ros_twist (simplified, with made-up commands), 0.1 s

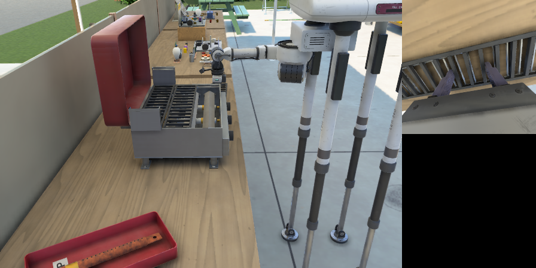R 544 -359 16, 1 0 -100, -6 -100 0, 70. Base. Camera 553 1380 674, 4 -89 -45, -100 -3 -3

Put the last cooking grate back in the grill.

twist: {linear: {x: -0.009, y: -0.030, z: 0.120}, angular: {x: 0.00, y: 0.00, z: 0.00}}
gripper: {position: 0.060}
cmd_vel: {linear: {x: 0.000, y: 0.000}, angular: {z: 0.00}}
